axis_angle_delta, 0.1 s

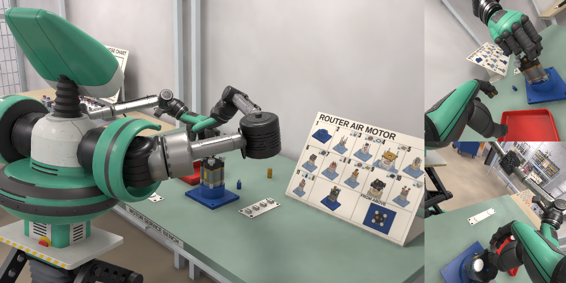R 479 -129 153, -1 -2 -100, -7 100 -2, 13, tips 14 33 124, 23 61 125, 6 61 125, -10 40 61, -21 39 56. L 623 -52 121, 5 -34 -94, -12 93 -34, 68, tips 15 -5 125, 24 -88 125, 6 -88 125, -10 -40 66, -22 -39 60. Base. Camera -747 -883 722, 81 48 -34, 51 -86 1

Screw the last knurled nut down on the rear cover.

right position: 0.0 0.1 0.0; rotation: 0.01 -0.02 -1.00 25.7; gripper: 0.0; thumb: 0.3 1.8 -0.6; index: -0.2 -0.8 -0.3; middle: 0.0 -0.9 -0.4; ring: 0.0 0.0 -0.2; little: 0.0 0.0 -0.2
left position: 0.0 0.0 -0.1; gripper: 6.8; thumb: 0.0 0.1 0.0; index: 0.0 0.0 0.0; middle: 0.0 0.0 0.0; ring: 0.0 0.0 0.0; little: 0.0 0.0 0.0
base: 0.0 0.0 0.0
